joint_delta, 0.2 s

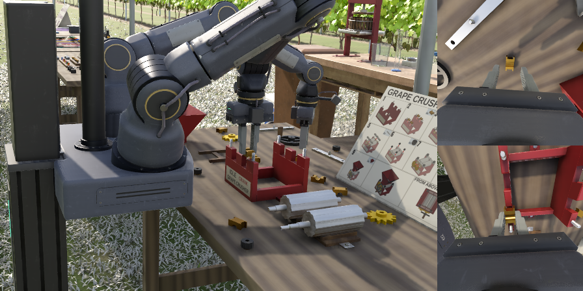R joints 5 52 46 117 -65 60 -6, 355 -27 126, 0 0 -100, 100 1 0, 20. L joints -1 70 -2 49 -21 63 -25, 653 186 61, 0 0 -100, -59 -81 0, 44. Torso joints 589. Base. Camera -255 -1259 519, 38 88 -27, 92 -38 4

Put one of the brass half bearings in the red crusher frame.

R494503496498499504504480 L500501500502500497501500 B500500500
